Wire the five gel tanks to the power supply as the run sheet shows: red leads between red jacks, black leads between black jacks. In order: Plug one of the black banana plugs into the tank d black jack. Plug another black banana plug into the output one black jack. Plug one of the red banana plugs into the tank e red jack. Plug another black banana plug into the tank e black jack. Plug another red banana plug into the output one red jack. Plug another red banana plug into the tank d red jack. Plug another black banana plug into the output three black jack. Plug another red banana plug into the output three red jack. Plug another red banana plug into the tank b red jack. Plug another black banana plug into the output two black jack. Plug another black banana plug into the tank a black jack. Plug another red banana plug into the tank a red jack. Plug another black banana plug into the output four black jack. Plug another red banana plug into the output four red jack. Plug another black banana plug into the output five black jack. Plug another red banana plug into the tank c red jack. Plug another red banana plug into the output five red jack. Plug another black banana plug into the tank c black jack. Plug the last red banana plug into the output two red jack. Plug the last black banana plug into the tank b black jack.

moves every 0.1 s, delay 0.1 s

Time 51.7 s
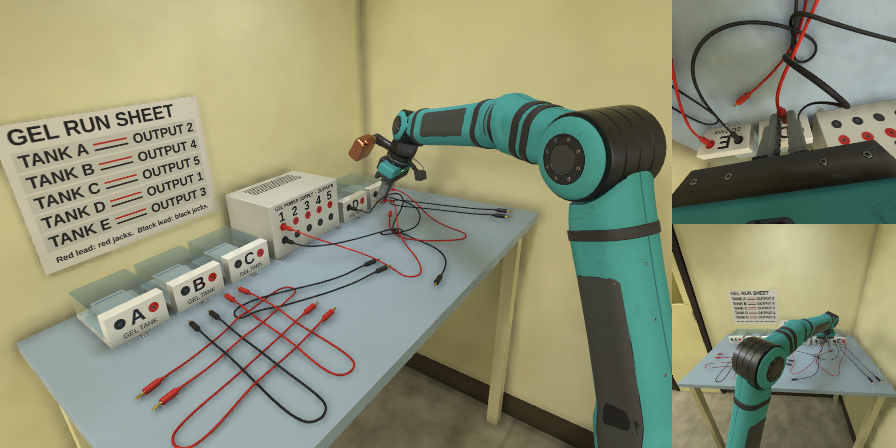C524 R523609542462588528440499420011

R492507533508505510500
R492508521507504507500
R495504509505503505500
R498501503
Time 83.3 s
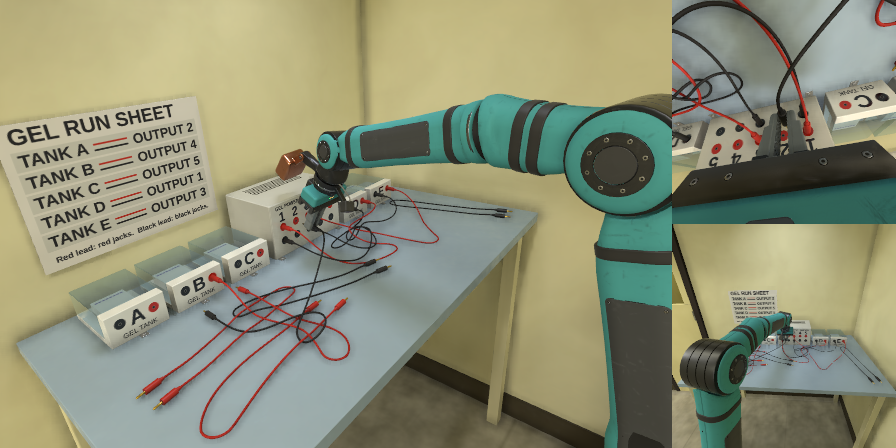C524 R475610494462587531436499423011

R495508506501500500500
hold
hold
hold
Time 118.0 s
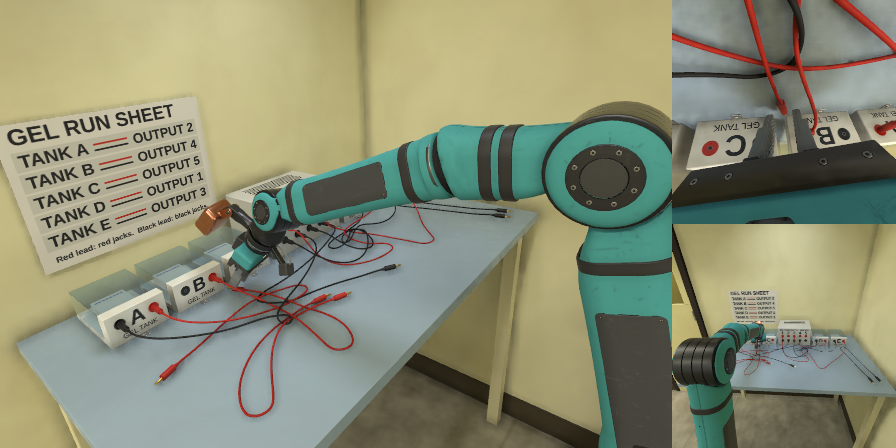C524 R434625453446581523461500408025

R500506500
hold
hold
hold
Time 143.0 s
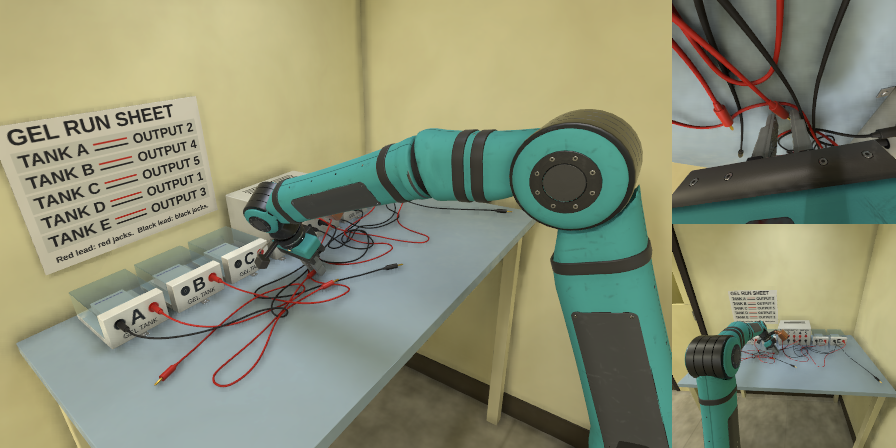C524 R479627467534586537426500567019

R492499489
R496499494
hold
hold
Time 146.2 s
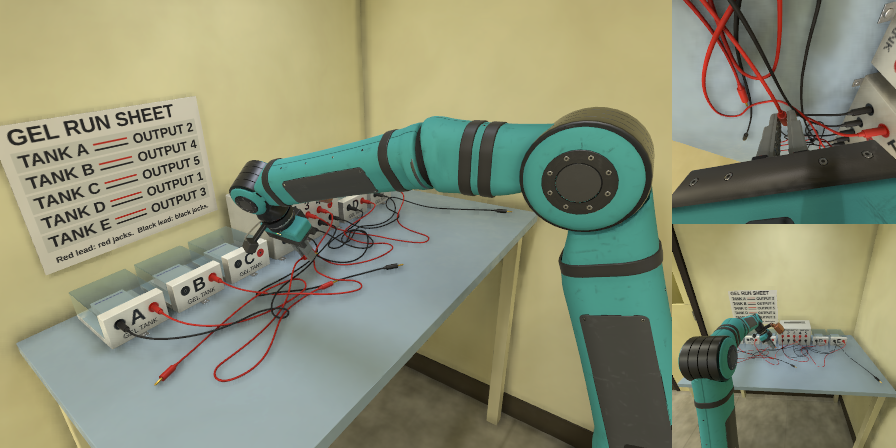C524 R476613463532586539423500564011

hold
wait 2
R500495499
R500492499500499500500
R498486500500494500500
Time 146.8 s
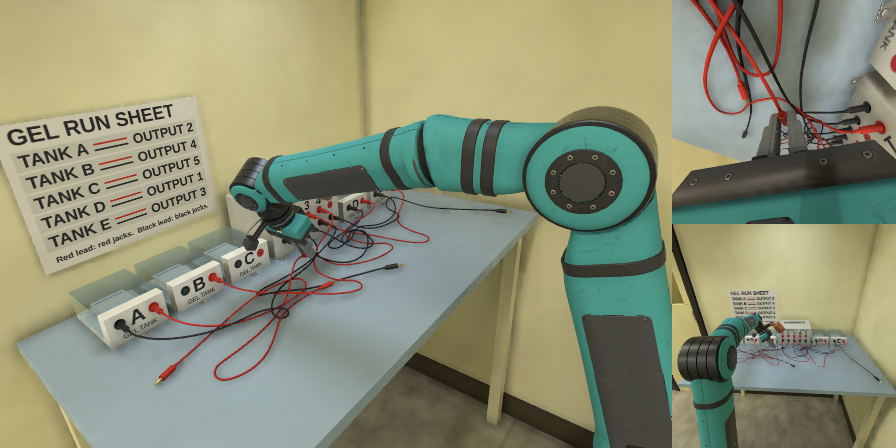C524 R476612463532586539422500563011

R495483500501487500500
R490482500502478500500
R486484500502469500500
R483487501502462500500
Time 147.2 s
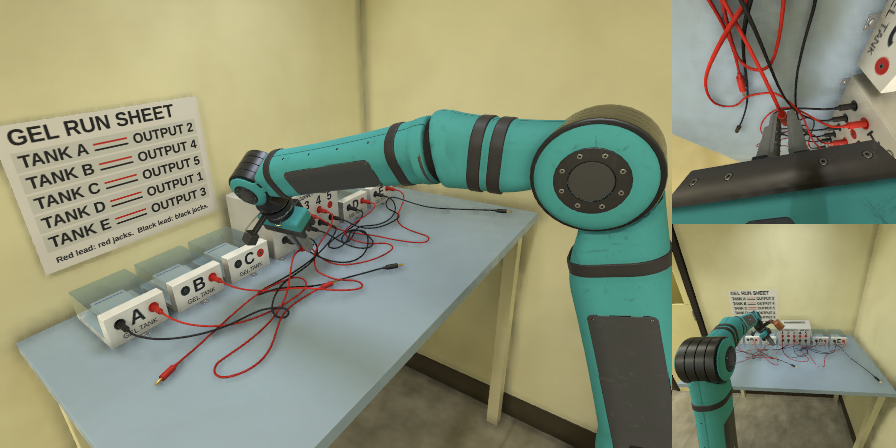C524 R473607464524586546411500545011

R481490502503459500500
R479492503503457501500
R479495504503457501500
R479497505503457501500
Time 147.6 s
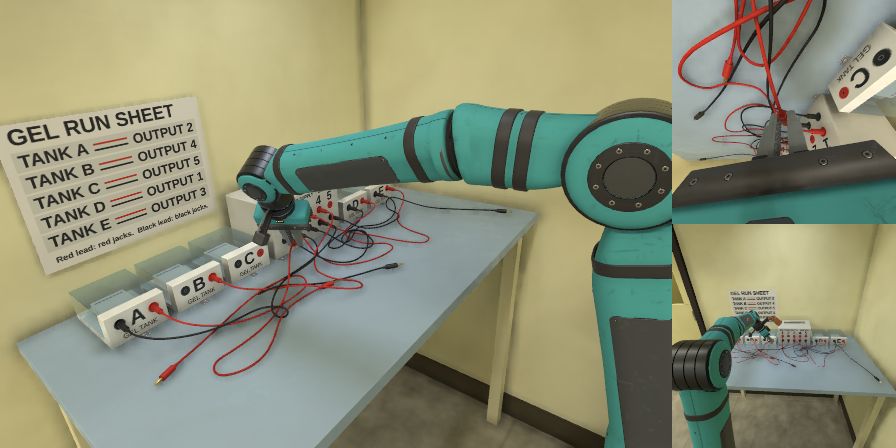C524 R466604465500585553400501499011

R479500505503457502500
R480503506503456502500
R481506507503457502500
R483509508502460502500
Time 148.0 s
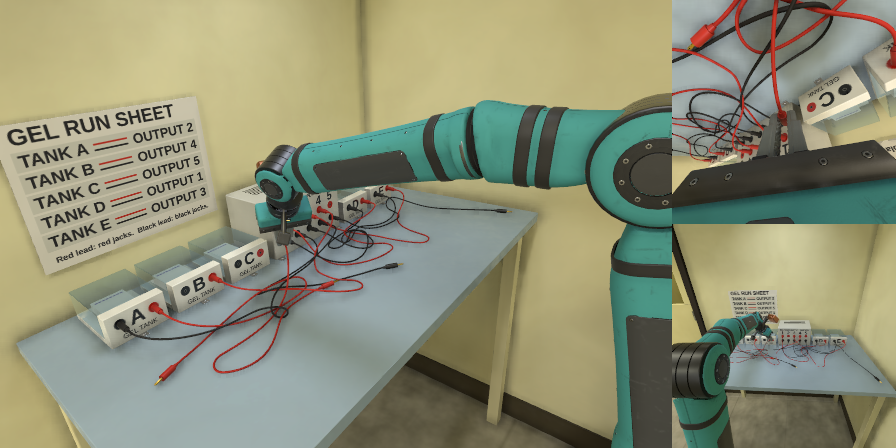C524 R459606467474583549413501451011

R485511508502464503500
R488511508501473503500
R491511508501483502500
R493509506500491501500
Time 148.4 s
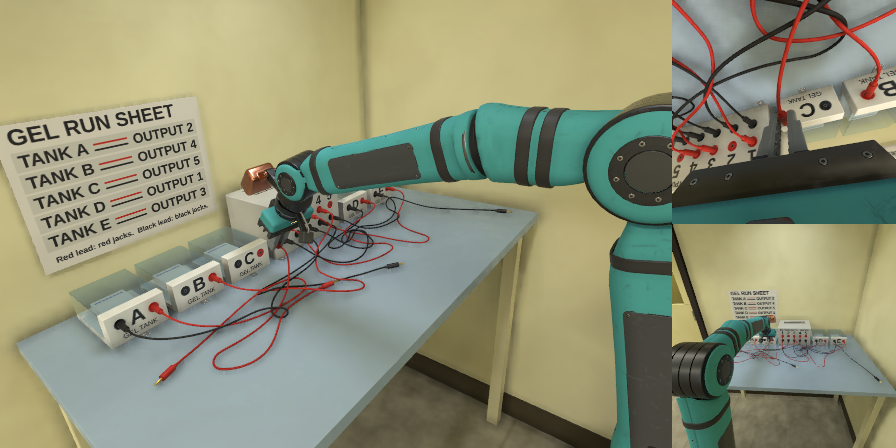C524 R455610470457582538434500425011

R495507504
hold
hold
hold
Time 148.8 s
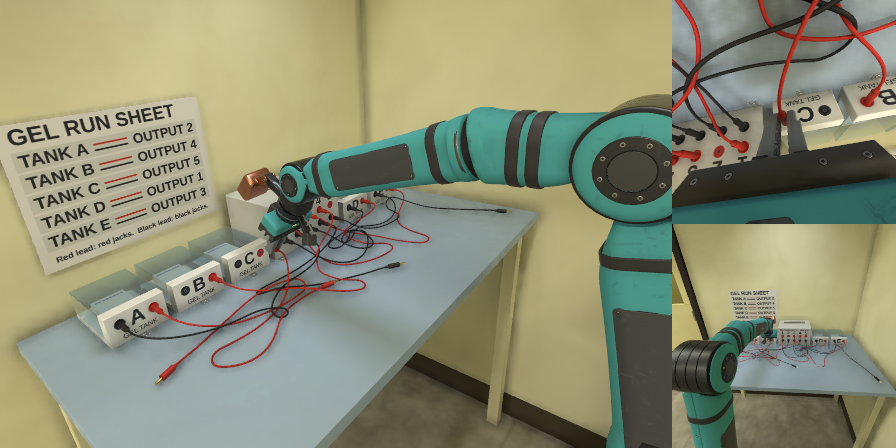C524 R453612471455582537436500423011

hold
hold
hold
hold
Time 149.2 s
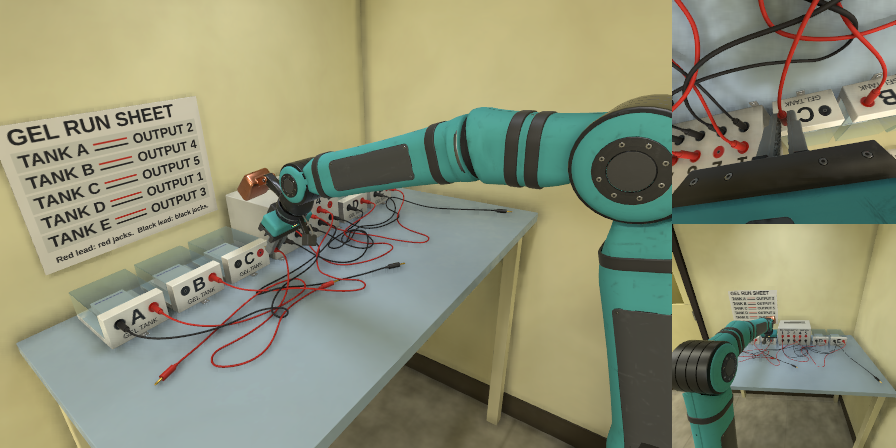C524 R453612471455582537436500423011

hold
R497508501502500502500
R495516503503500503500
R493518505503500503500
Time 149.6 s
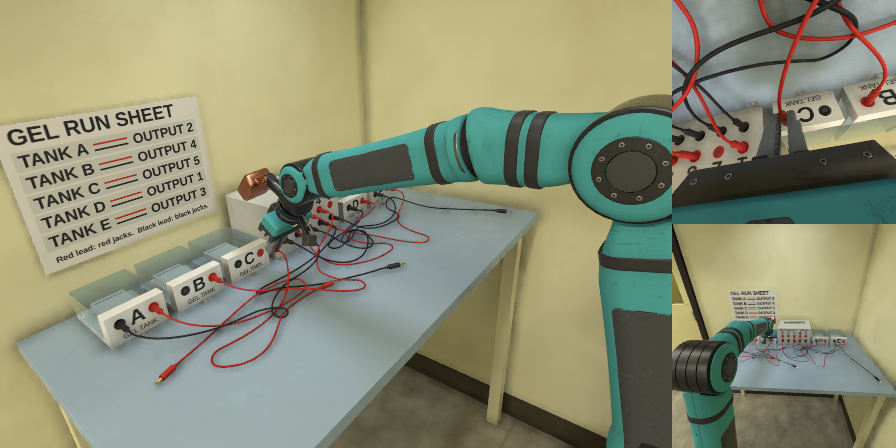C524 R453613471455581537436500423011

R493512505
R492504506
R491501507
R489499508
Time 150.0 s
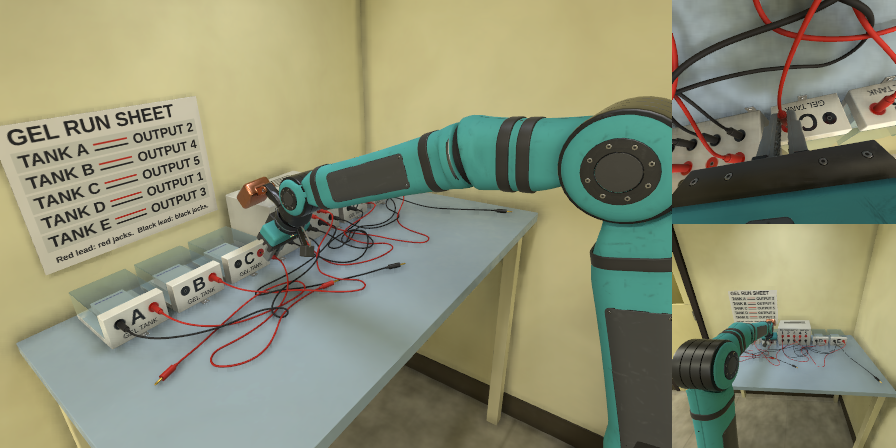C524 R450618474453579539436500423011

R489498509
R490498508
R491498507
R493498505
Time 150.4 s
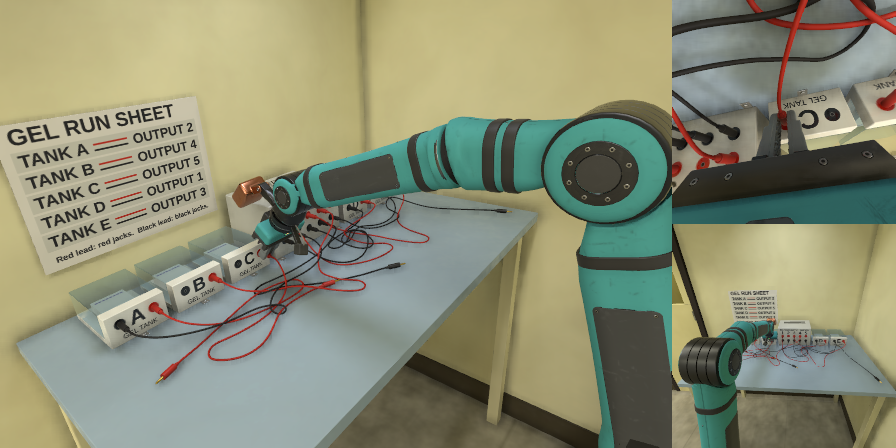C524 R447618476453580539436500423011

hold
hold
hold
R496498502
R495498503501500502500
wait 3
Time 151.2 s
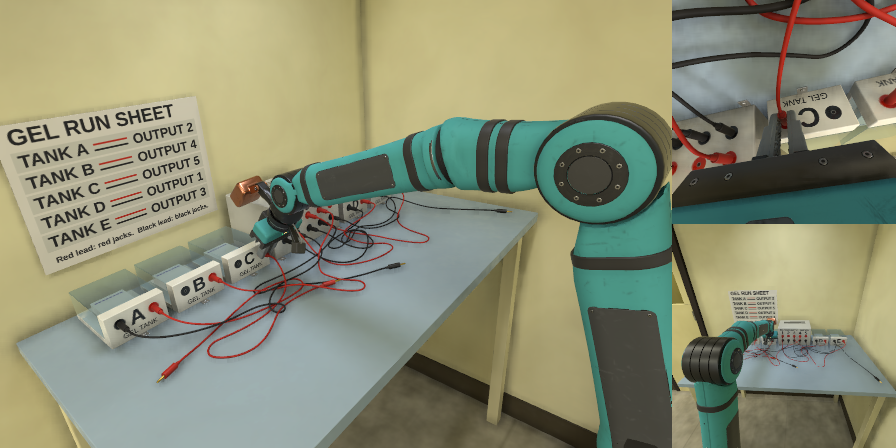C524 R446618477454580538436500423011

R498498501
R501498499
R501498498
hold
R501498498
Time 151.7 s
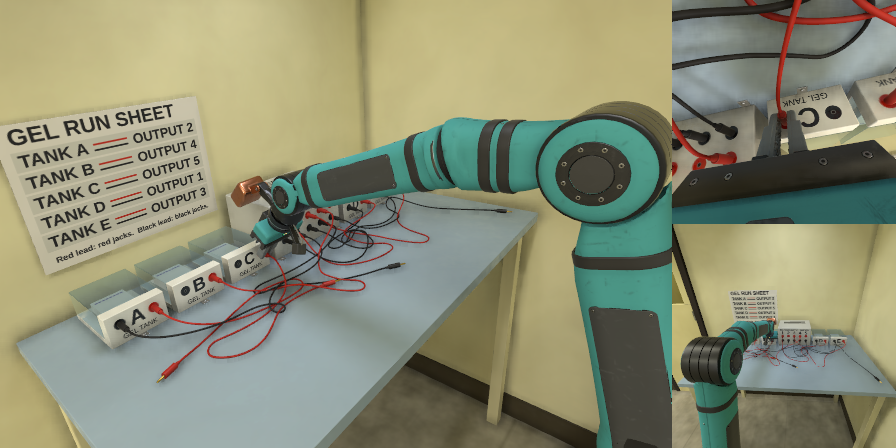C524 R446618477453579539436500423011

hold
hold
R501498498500500500515
hold
hold
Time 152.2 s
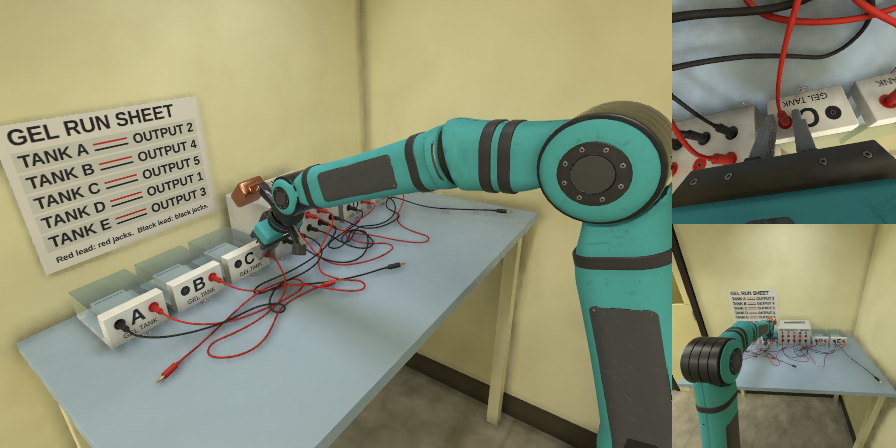C524 R446618476453579539436500423026

hold
R501496499
R503490497
R507481494500501500500
R511472491500504499500
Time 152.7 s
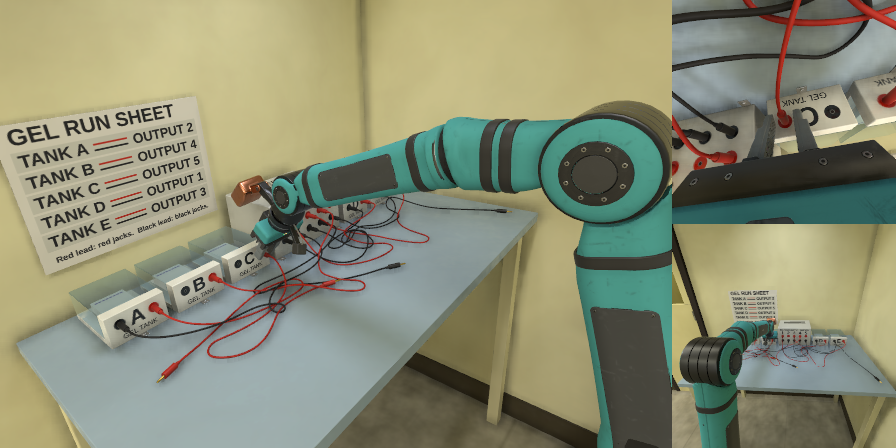C524 R447616476453579539436500423026

R516467487498512498500
R520467484496521496500
R526472481494531495500
R530478479493539495500
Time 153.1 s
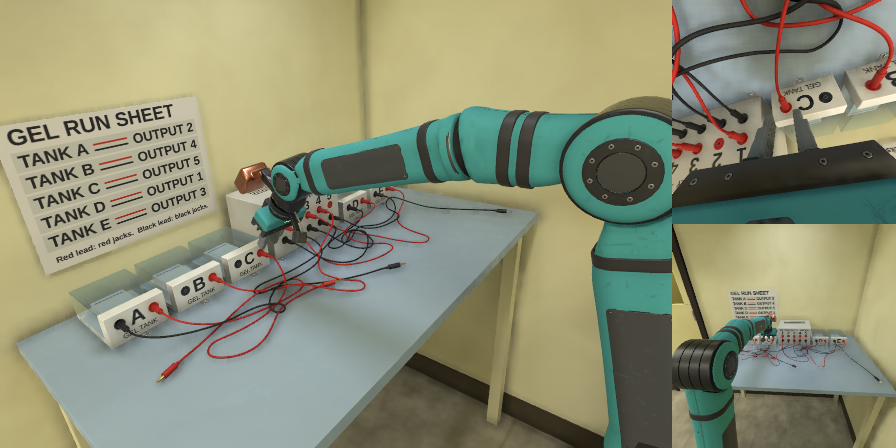C524 R453605471464582544422499437026

R534485478492545495500
R536491477491547495500
R537498477490548496500
R537504477489548498500
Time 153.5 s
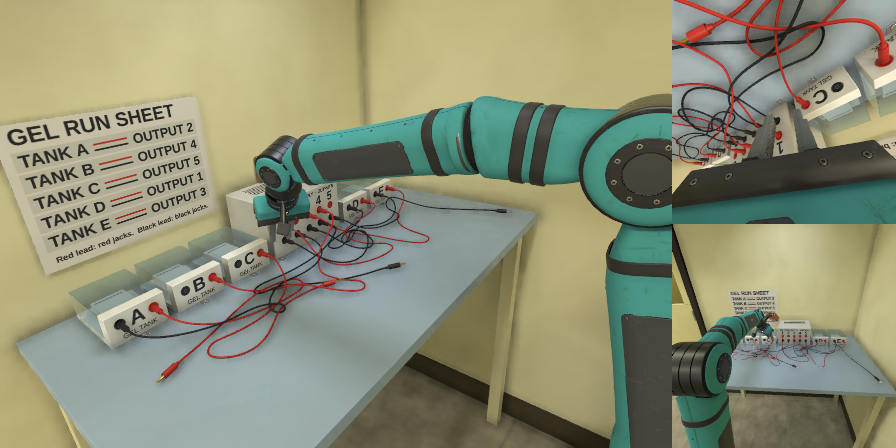C524 R463602465488587547403499477026

R537509478489548499500
R536513479489547501500
R534519481489547502500
R532524483489547504500
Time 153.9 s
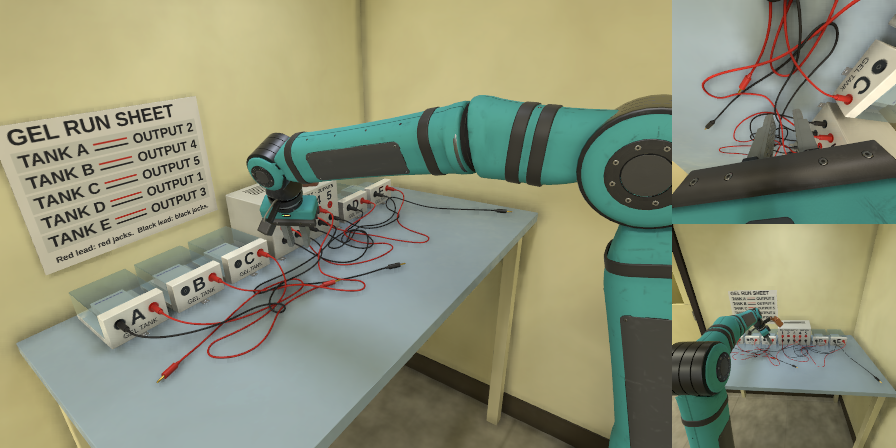C524 R475605458510593536405498531026

R528527486490546505500
R523528490491544505500
R516526494493538505500
R510521497494529504500
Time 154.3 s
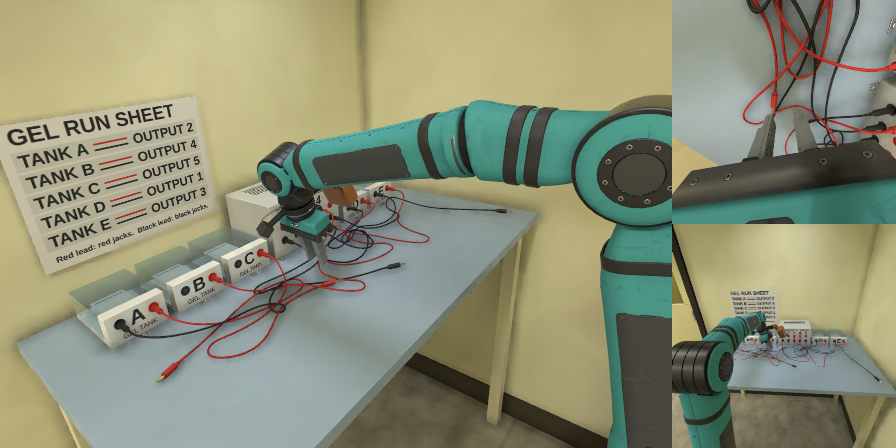C524 R483614453518597518433499574026

R505514498496519503500
R503506499
hold
R501500499500501500500
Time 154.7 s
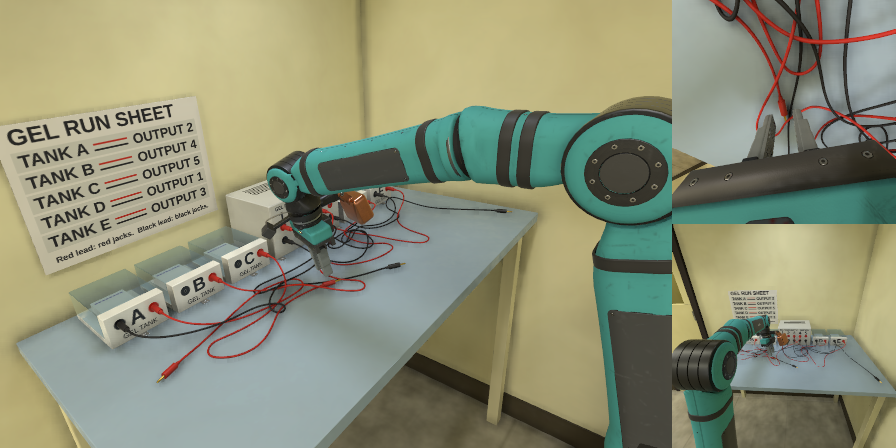C524 R485619453518598510451500587026

hold
hold
R502506499500501500492
R504513499500502500500
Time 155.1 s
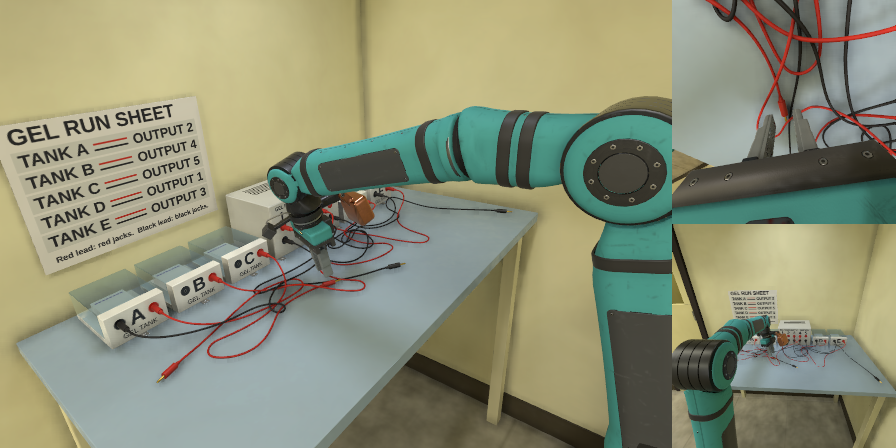C524 R485619453518598510451500587023

R505519500
R505520500
R503516500
R503511500
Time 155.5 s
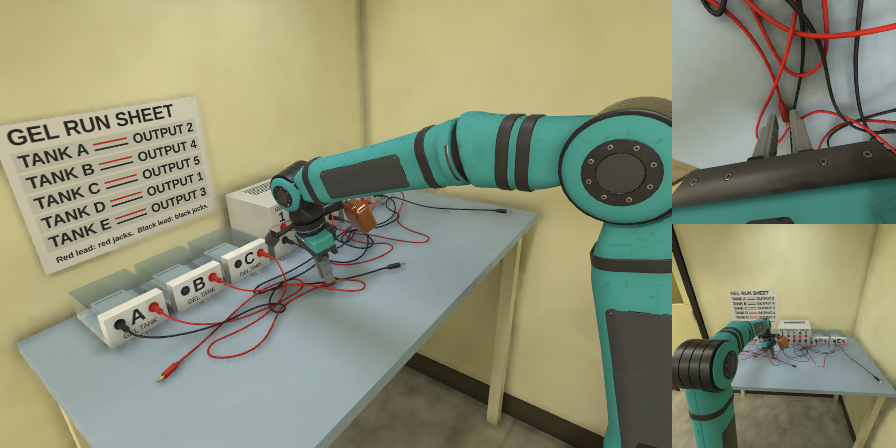C524 R486625453518598510453500588018

hold
hold
hold
R501500499500501500482
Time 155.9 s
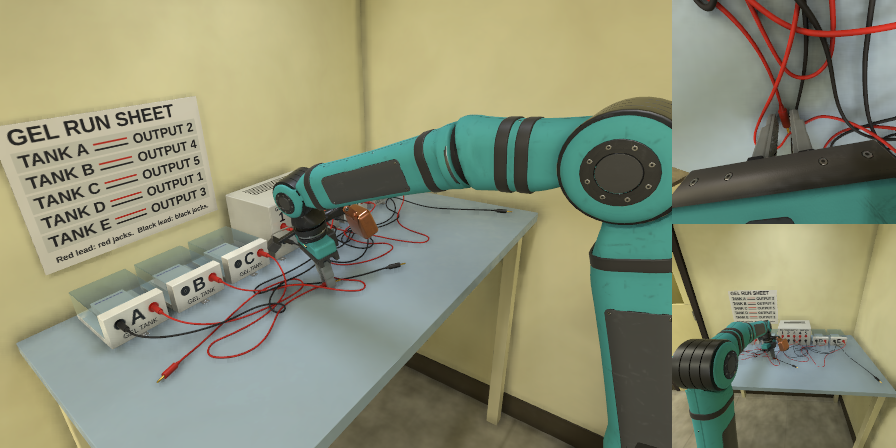C524 R487627453518598510453500588018

R502498500
R507493503
R514486506500499500500
R524473512500496500500
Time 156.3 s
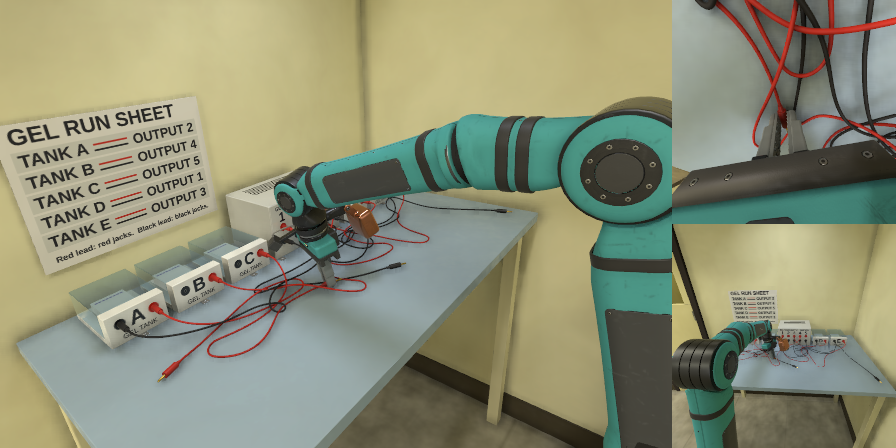C524 R489625455518598510453500588011

R531464517500493500500
R526470514
R515482508
R505493502
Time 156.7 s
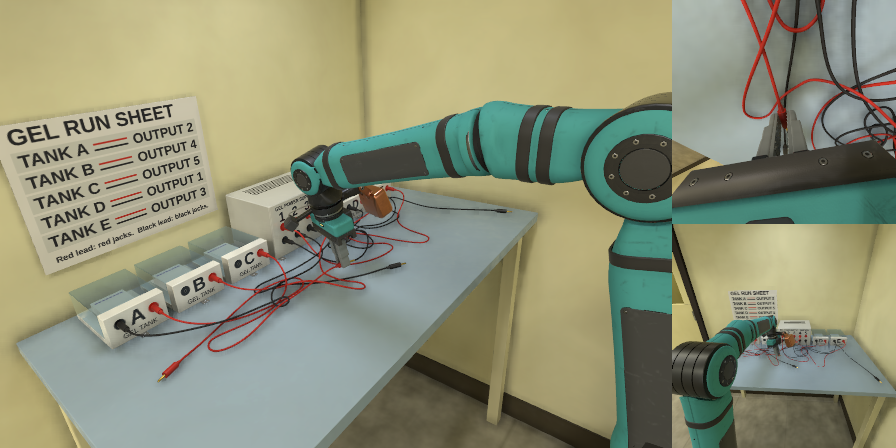C524 R497616459517598510448500585011

hold
hold
hold
hold
R501492504500498500500
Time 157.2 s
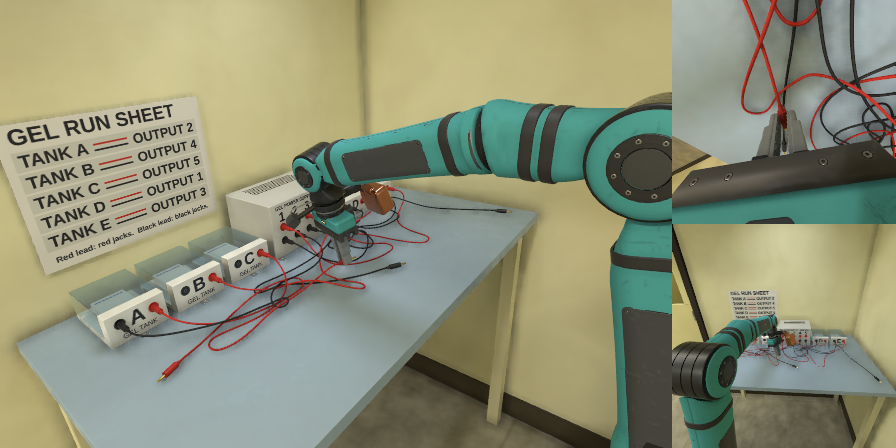C524 R497616459518598511448500585011

R501485510500496500500
R502476522500489500500
R503471533500481500500
R505470543501470500500
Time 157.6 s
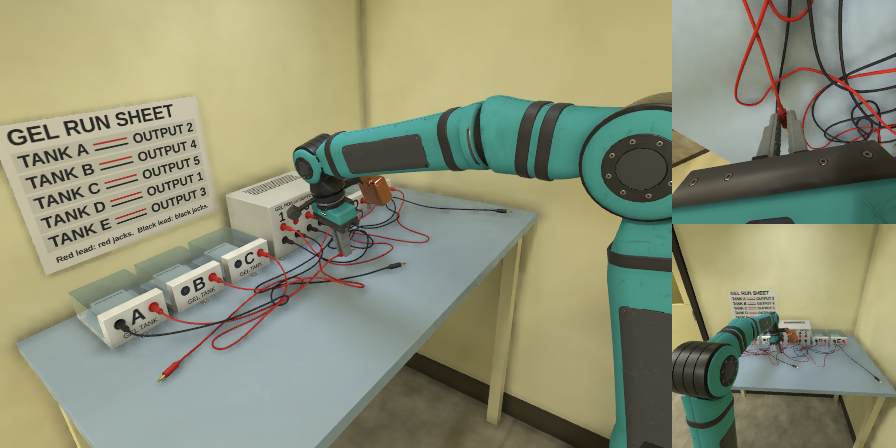C524 R497609467516598513436501577011

R505471548501462501500
R506474550501456501500
R505478552501454500500
R505481554501452500500
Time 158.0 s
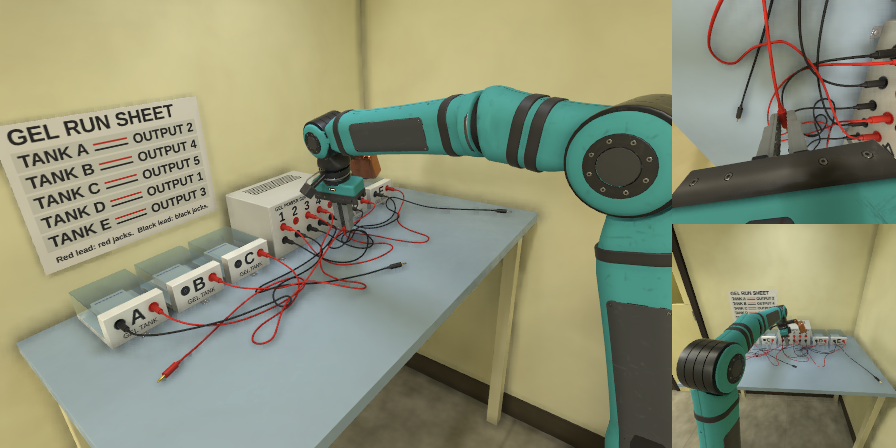C524 R499602482509598518410500543011

R504484555501452500500
R503487555500452501500
R502491555500452501500
R500495555500452501500
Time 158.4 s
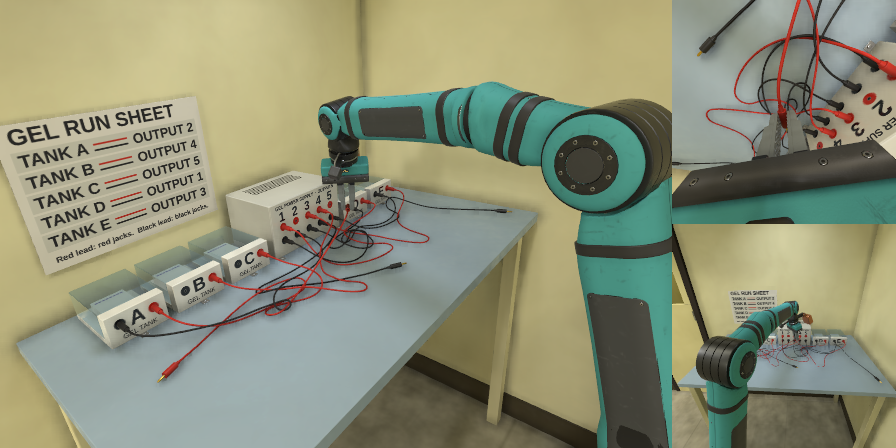C524 R500597500498598519401500489011

R497500554501452500500
R493506549501454500500
R491511542501457500500
R490513530500466501500
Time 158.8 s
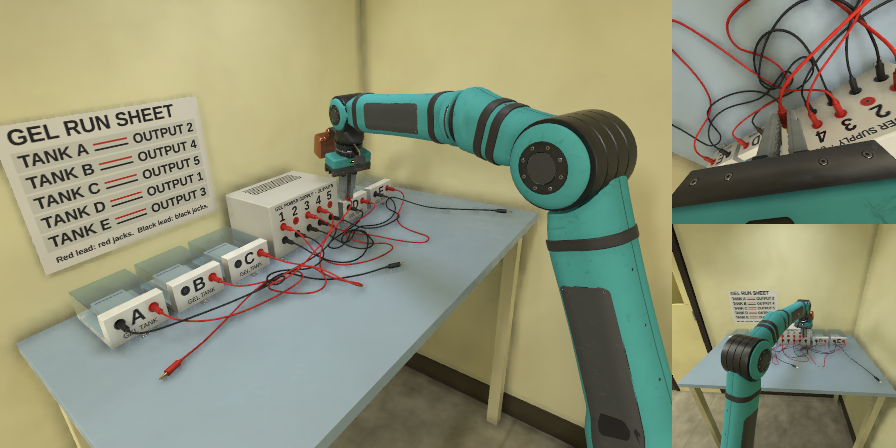C524 R498599517489598516420500440011

R492511518500475501500
R495507508500485501500
hold
hold
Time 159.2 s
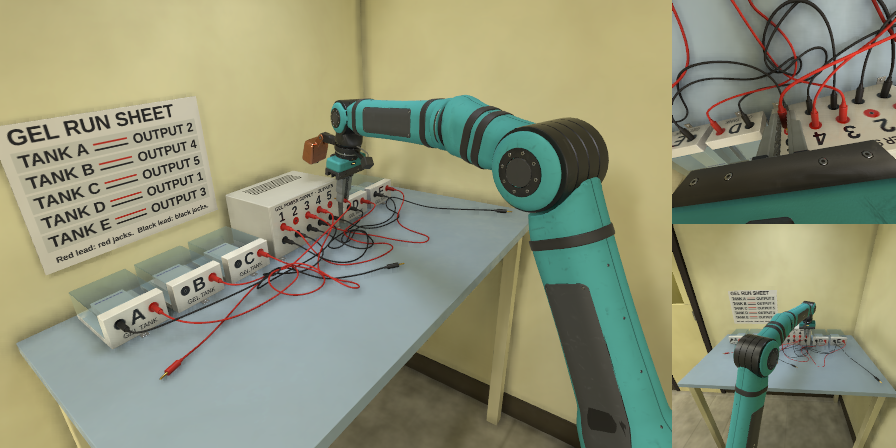C524 R496602522485598512436500423011

hold
R500498499
R500498499
hold
hold
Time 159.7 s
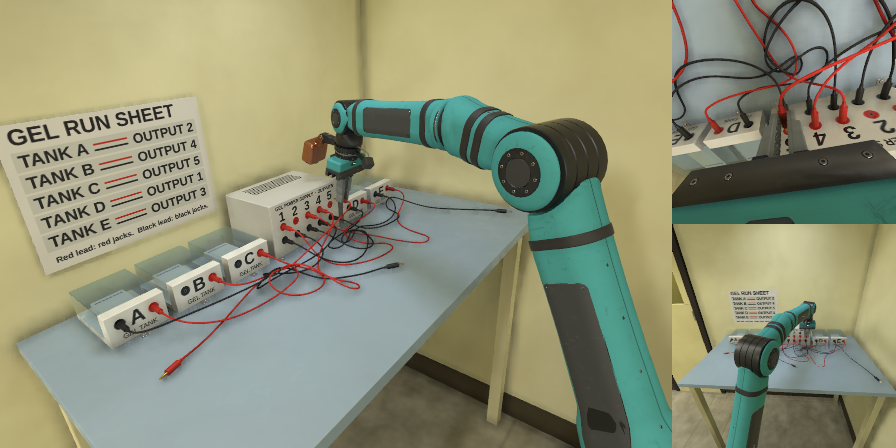C524 R496603522484598512436500423011

R500498498
hold
hold
hold
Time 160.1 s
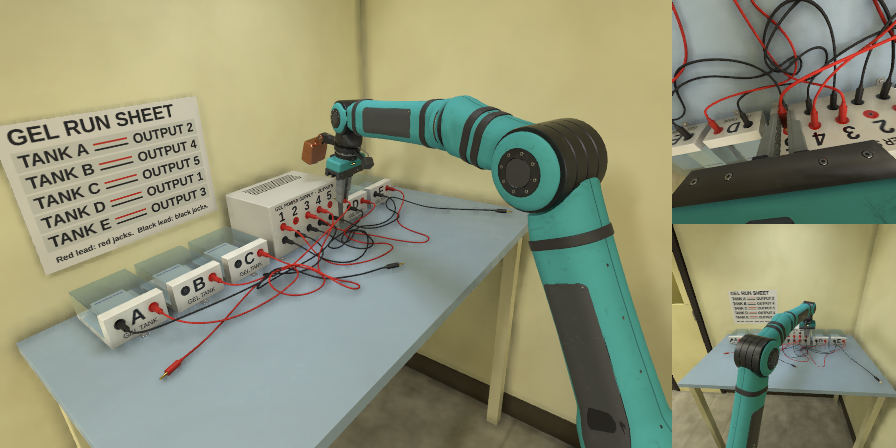C524 R496602522484598512436500423011

R498507502500500499500
R495514504
R493516506
R492510505
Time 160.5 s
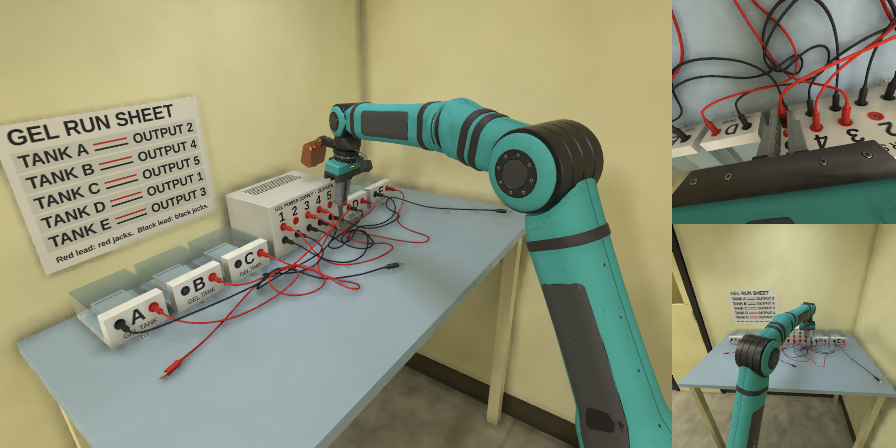C524 R494606524485598512436500423011

R492503505
R491500506
R490500508
R488499509
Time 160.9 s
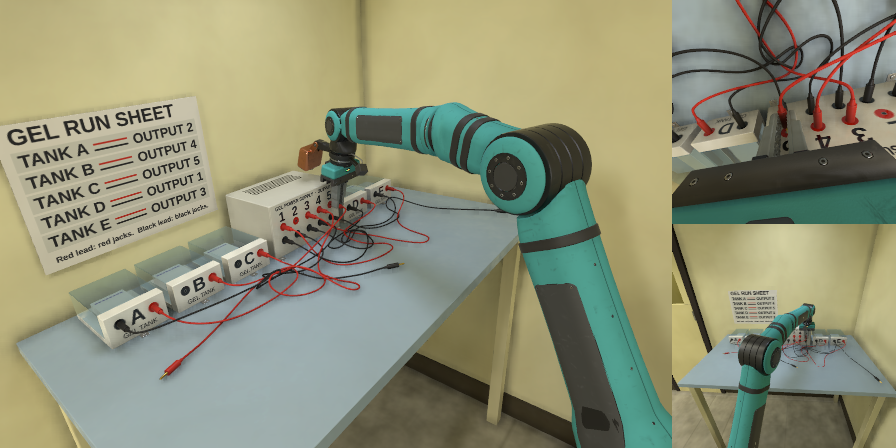C524 R492608526486598512436500423011

R488498508
R490498506
R492498505
hold
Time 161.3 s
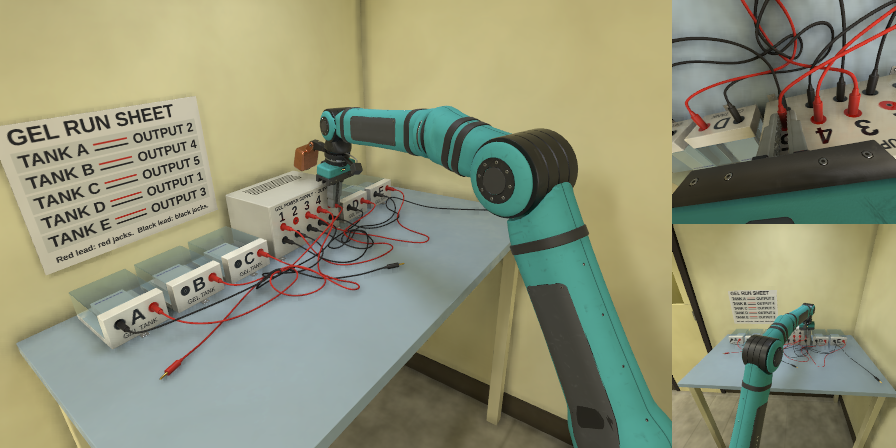C524 R489608528487599511436500423011

hold
hold
R498498500
R501498498
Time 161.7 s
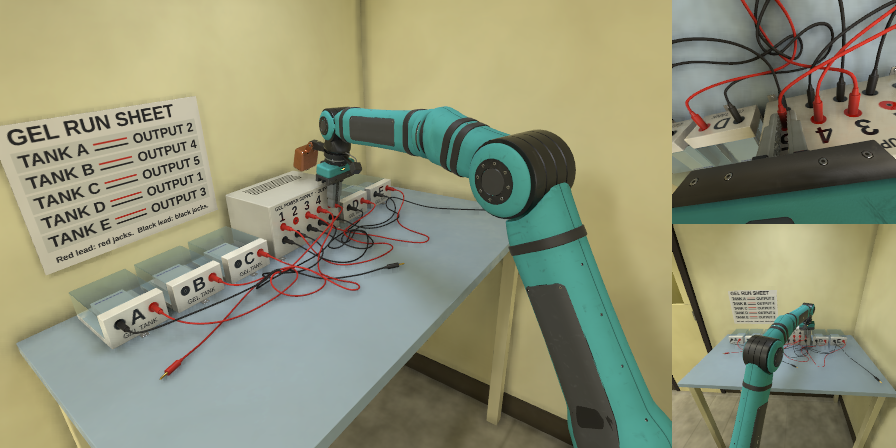C524 R489608528487599511436500423011

hold
R501498497
hold
hold
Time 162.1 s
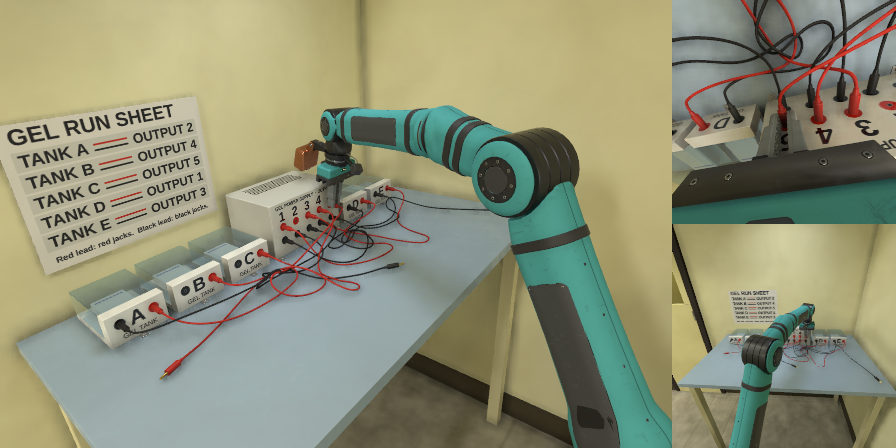C524 R489608528486598513436501423011

R500498498500499501514
hold
hold
R501498499500500500500
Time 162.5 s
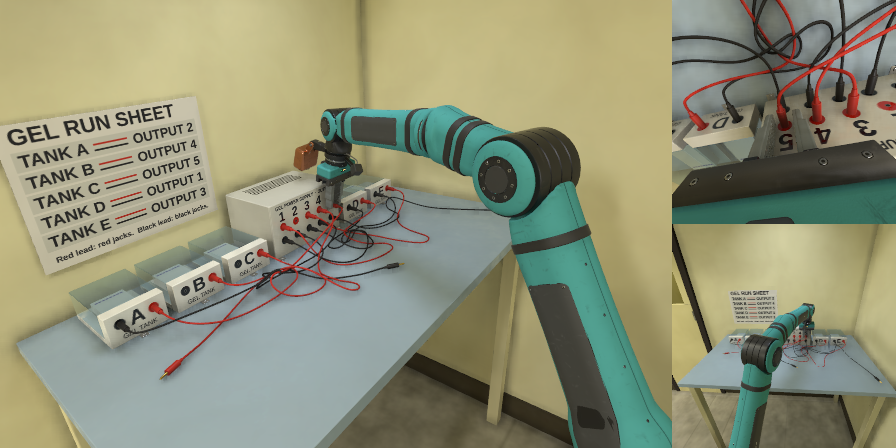C524 R489608527485598512437500423025

R502497498
R504490496
R508480493500501500500
R518467491500504501500
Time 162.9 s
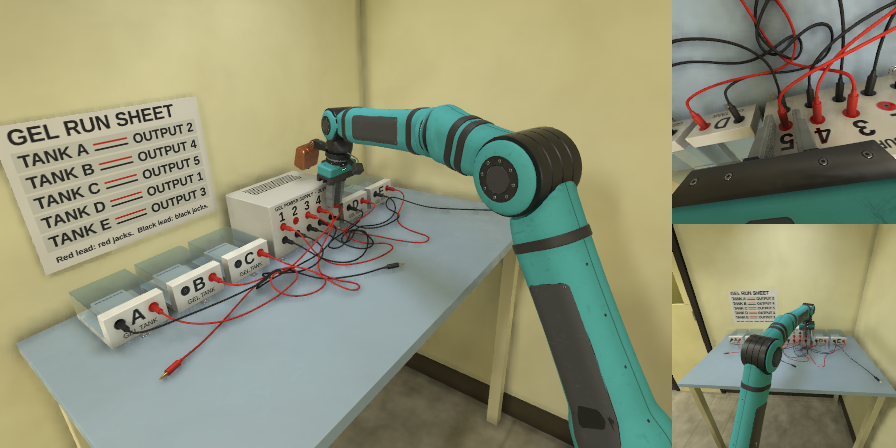C524 R491605526485598512436500423025

R530458491501510501500
R544459494502518502500
R554467499503525502500
R561477504504533503500
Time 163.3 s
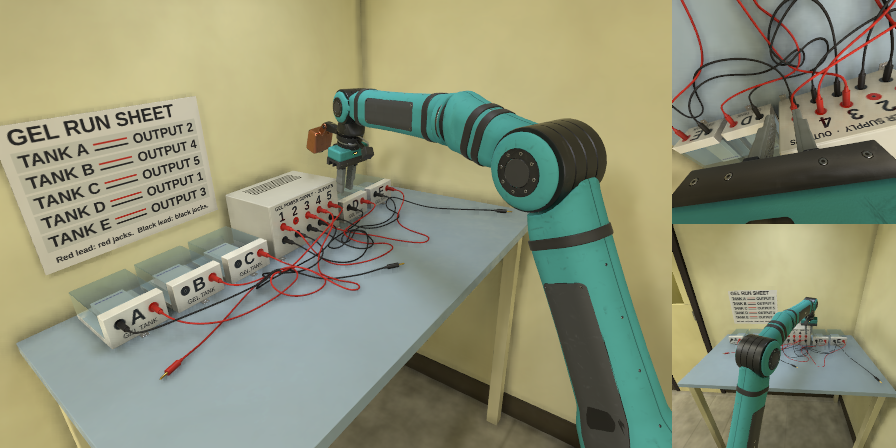C524 R503593525486598516424500435025

R564485507505538503500
R566490509507543502500
R567494509507545501500
R567498511508546501500
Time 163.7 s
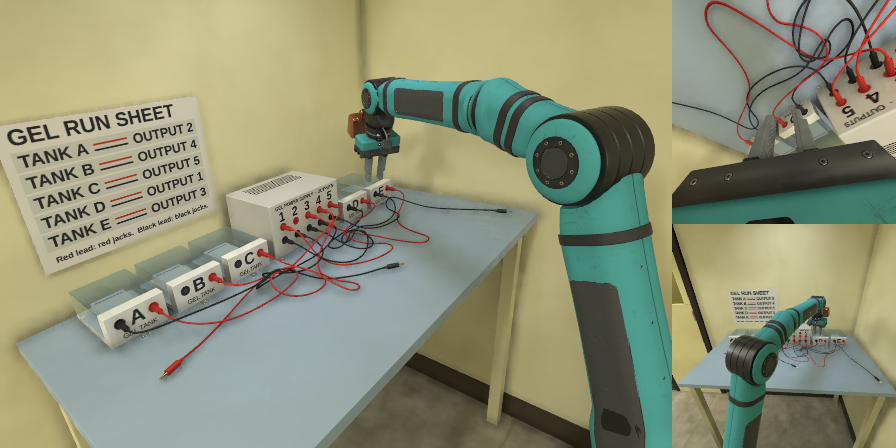C524 R527590528495596529402500482025

R567500512508546500500
R567502512508546499500
R566504512507546498500
R566506513507546496500
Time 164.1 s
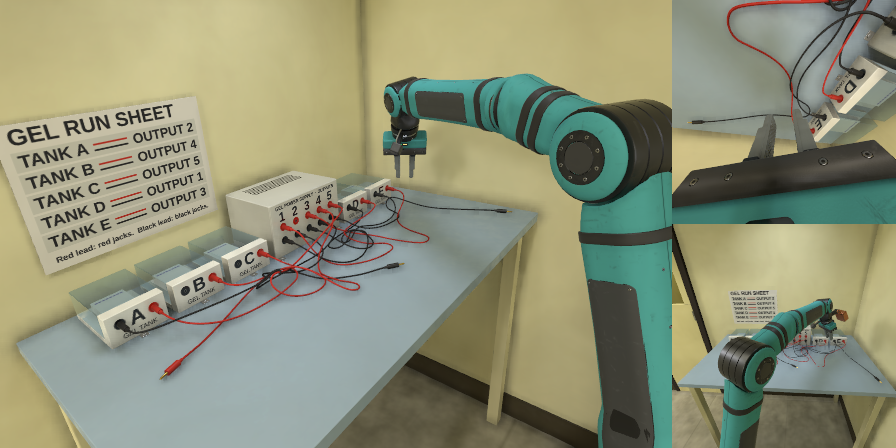C524 R549591532512593535406499535025

R566508513506546495500
R566510514506546494500
R565511513506546494500
R565513513505547493500
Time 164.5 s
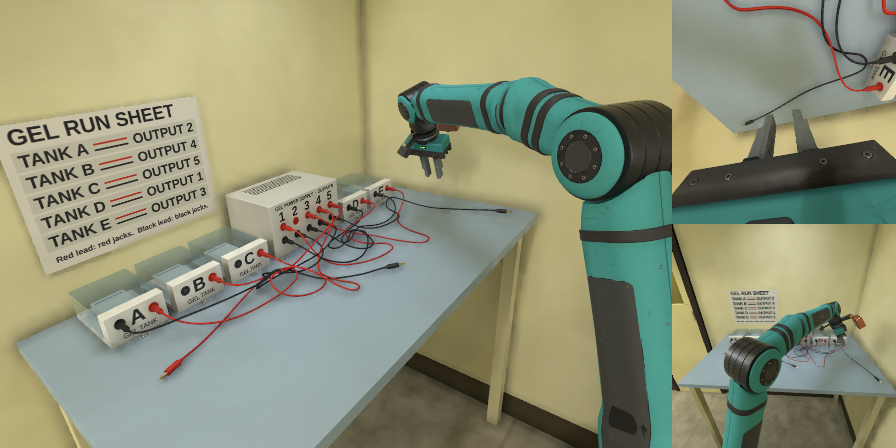C524 R570594537534590528436499577025

R565515513504547493500
R564517513503547492500
R563519513502546492500
R562523512501545492500
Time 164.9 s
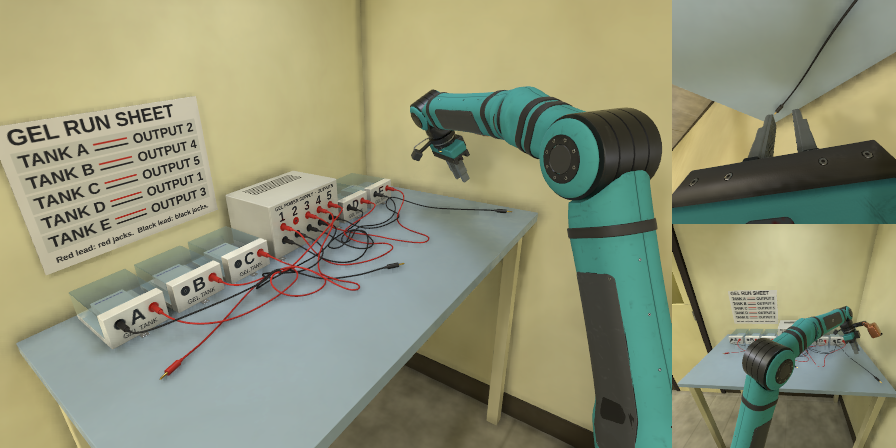C524 R591600541550586508485499599025

R561527512500544492500
R558533510499539493500
R552536509498533494500
R539534505498524496500
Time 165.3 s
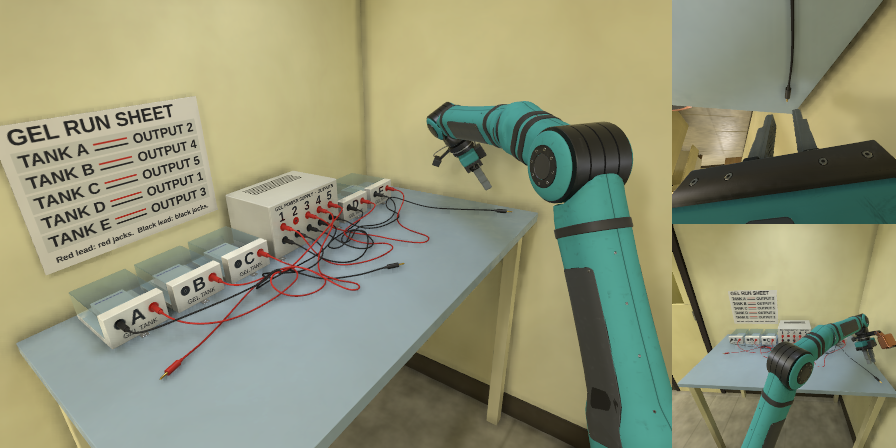C524 R610611545555582485528500596025

R525529502499517497500
R514525499
R508524497
R506523497
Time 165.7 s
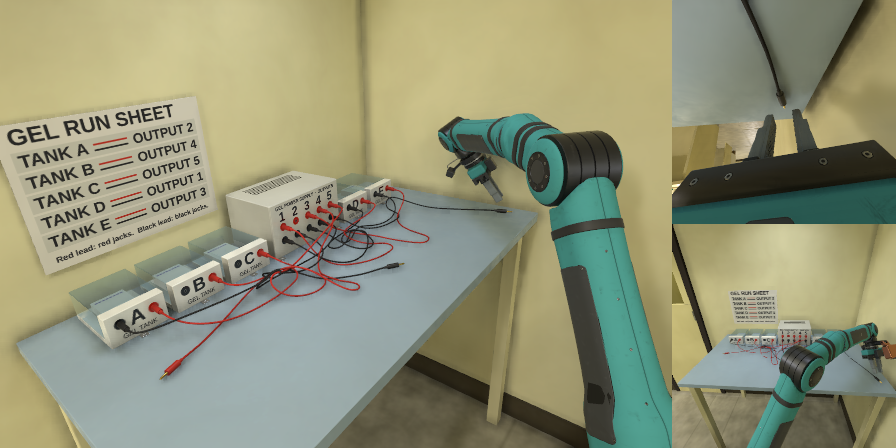C524 R615621545554581478538500592025

R505521497
R503516498
R502510498
R501505499
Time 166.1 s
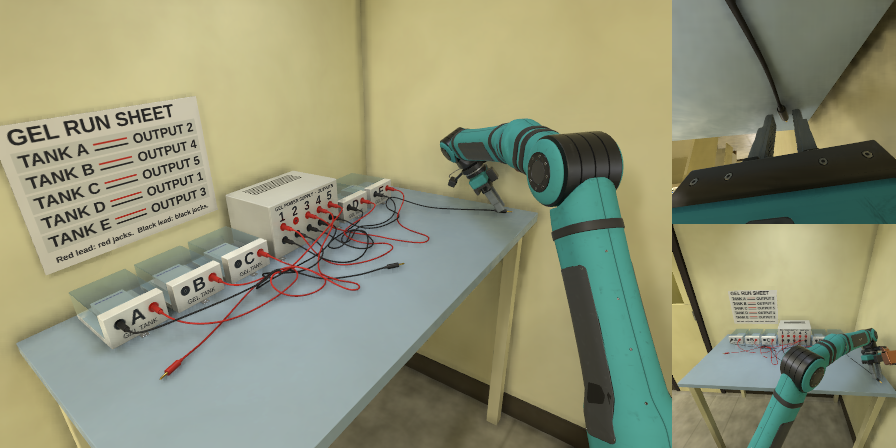C524 R616626545554581478538500592025

hold
R501500499
hold
hold
R500498498500500500475
